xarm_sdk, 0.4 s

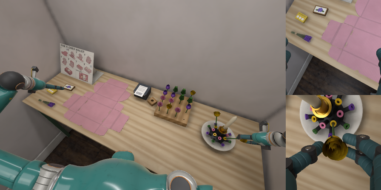R 322 -615 203, 36 15 -92, -7 -98 -19, 26, tips 0 -22 145, 12 21 146, -12 22 146. L 457 465 386, 60 23 -77, 8 -97 -23, 126, tips 0 75 145, 12 -74 147, -12 -74 147. Base. Camera 6 -117 898, 64 7 -76, 9 -100 -2
right.set_servo_cartesian([321.8, -614.9, 203.4, -168.3, -19.8, -8.0])
right.set_gripper_position(178)
right.move_thumb(0.0, -21.8, 145.4)
right.move_index(11.5, 21.5, 146.3)
right.move_middle(-11.5, 22.1, 146.2)
left.set_servo_cartesian([456.6, 465.3, 385.8, -163.2, -36.9, -5.7])
left.set_gripper_position(850)
left.move_thumb(0.0, 75.1, 145.5)
left.move_index(11.5, -74.1, 146.5)
left.move_middle(-11.5, -74.1, 146.5)
base.move(0.0, 0.0, 0.0)

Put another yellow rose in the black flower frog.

right.set_servo_cartesian([323.9, -614.4, 199.0, -168.3, -19.9, -7.9])
right.set_gripper_position(80)
right.move_thumb(0.0, -19.4, 144.0)
right.move_index(11.5, 18.4, 145.5)
right.move_middle(-11.5, 20.7, 145.7)
left.set_servo_cartesian([456.4, 465.3, 385.6, -163.2, -36.9, -5.7])
base.move(0.1, 0.1, 0.0)
